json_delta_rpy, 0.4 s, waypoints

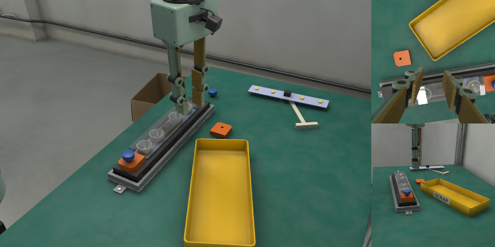R 376 -555 145, 1 -1 -100, -95 32 -1, 42. Camera -242 -914 578, 70 42 -57, 49 -87 -4

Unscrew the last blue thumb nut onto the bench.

{"arm": {"position": {"x": -39.9, "y": 17.0, "z": 1.6}, "rotation": {"roll": 0.4, "pitch": 0.5, "yaw": -37.0}}}
